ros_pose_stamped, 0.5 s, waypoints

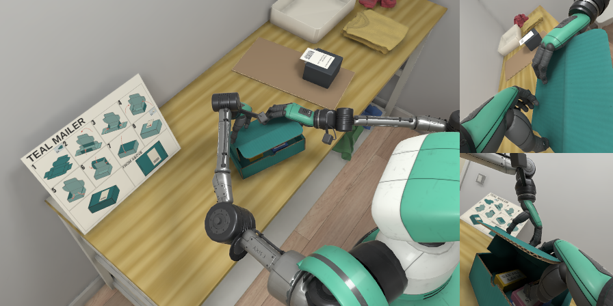R 591 -65 126, 36 49 -79, 73 39 57, 57, tips 16 11 124, 21 84 125, 4 83 125, -13 83 122, -27 85 109. L 634 38 137, -6 11 -99, -53 84 12, 65, tips 11 -2 124, 21 -82 125, 4 -82 125, -12 -82 122, -27 -85 109. Base. Camera -30 519 1149, 49 -33 -81, -54 -84 1
right_pose: {position: {x: 0.5909, y: -0.0654, z: 0.1258}, orientation: {x: 0.454, y: 0.831, z: 0.317, w: 0.046}}
right_gripper: {position: 0.0573}
right_thumb: {thumb_x: 0.0156, thumb_y: 0.0113, thumb_z: 0.1243}
right_index: {index_x: 0.0207, index_y: 0.0844, index_z: 0.1251}
right_middle: {middle_x: 0.0039, middle_y: 0.0827, middle_z: 0.1251}
right_ring: {ring_x: -0.0127, ring_y: 0.0830, ring_z: 0.1217}
right_little: {little_x: -0.0273, little_y: 0.0847, little_z: 0.1094}
left_pose: {position: {x: 0.6344, y: 0.0380, z: 0.1366}, orientation: {x: 0.276, y: -0.959, z: -0.059, w: 0.014}}
left_gripper: {position: 0.0652}
left_thumb: {thumb_x: 0.0107, thumb_y: -0.0020, thumb_z: 0.1237}
left_index: {index_x: 0.0208, index_y: -0.0823, index_z: 0.1254}
left_middle: {middle_x: 0.0041, middle_y: -0.0823, middle_z: 0.1250}
left_ring: {ring_x: -0.0124, ring_y: -0.0822, ring_z: 0.1220}
left_little: {little_x: -0.0271, little_y: -0.0849, little_z: 0.1089}
base: {forward: 0.0000, left: 0.0000, turn_left: 0.000}

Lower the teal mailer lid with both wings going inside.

right_pose: {position: {x: 0.5047, y: -0.0919, z: 0.1403}, orientation: {x: 0.573, y: 0.788, z: 0.221, w: 0.041}}
right_gripper: {position: 0.0445}
right_thumb: {thumb_x: 0.0156, thumb_y: 0.0133, thumb_z: 0.1243}
right_index: {index_x: 0.0214, index_y: 0.0808, index_z: 0.1260}
right_middle: {middle_x: 0.0040, middle_y: 0.0821, middle_z: 0.1251}
right_ring: {ring_x: -0.0126, ring_y: 0.0832, ring_z: 0.1217}
right_little: {little_x: -0.0272, little_y: 0.0847, little_z: 0.1094}
left_pose: {position: {x: 0.6322, y: 0.0316, z: 0.1313}, orientation: {x: 0.281, y: -0.958, z: -0.049, w: 0.019}}
left_gripper: {position: 0.0408}
left_thumb: {thumb_x: 0.0260, thumb_y: -0.0258, thumb_z: 0.1221}
left_index: {index_x: 0.0215, index_y: -0.0825, index_z: 0.1254}
left_middle: {middle_x: 0.0041, middle_y: -0.0824, middle_z: 0.1250}
left_ring: {ring_x: -0.0124, ring_y: -0.0824, ring_z: 0.1220}
left_little: {little_x: -0.0275, little_y: -0.0841, little_z: 0.1090}
base: {forward: 0.0001, left: -0.0003, turn_left: -0.001}
